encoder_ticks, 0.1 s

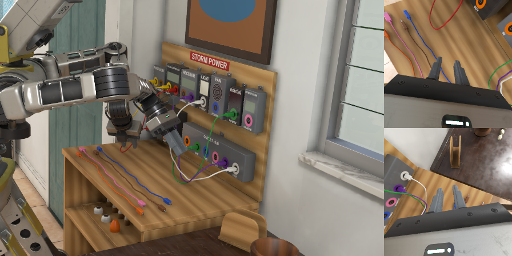R joints 107 18 -110 97 -114 88 -68, 537 -106 180, 55 -34 -76, -53 -85 0, 24. L joints 105 21 -119 115 -99 101 -16, 389 181 102, 21 61 -77, 95 -32 0, 30. Torso joints 377. Base. Camera 351 -1582 665, 14 95 -27, 99 -12 7
3268,2256,802,3157,754,3054,1276,24,3238,2284,691,3361,922,3197,1862,30,377,0,0,2048

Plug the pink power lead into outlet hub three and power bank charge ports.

3235,2216,794,3167,768,3112,1400,24,3225,2347,670,3417,943,3211,1962,30,377,0,0,2048
